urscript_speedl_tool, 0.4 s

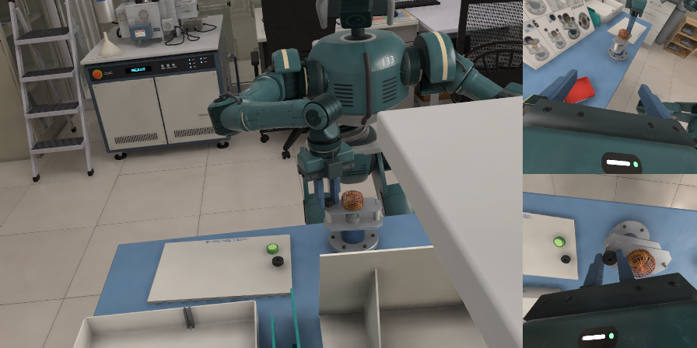R 83 602 950, 1 100 1, 94 -1 34, 24. L 466 514 1040, -81 46 -37, -39 4 92, 110. Camera 719, -5 48 87, 99 10 0

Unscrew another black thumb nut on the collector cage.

speedl(in_tool([-0.001, 0.001, -0.001, 0.00, 0.00, 1.30]), a=5) # right
rq_move(165) # right
speedl(in_tool([0.000, 0.000, 0.000, 0.00, 0.00, 0.00]), a=5) # left
rq_move(0) # left
